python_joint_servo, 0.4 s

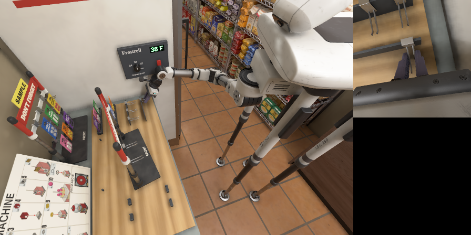R joints 78 67 -79 105 70 -73 0, 795 -170 915, 51 21 -83, 37 -93 0, 14. Torso joints 667. Base. Camera 529 583 1683, 5 -62 -78, -100 -6 -1
arm.servo_j([1.354, 1.168, -1.371, 1.834, 1.218, -1.267, 0.006])
arm.gripper.move(0.014)
torso.move(0.667)
base.move(0.000, 0.000, 0.000)

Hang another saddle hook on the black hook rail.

arm.servo_j([1.324, 1.246, -1.311, 1.867, 1.281, -1.319, 0.073])
arm.gripper.move(0.000)
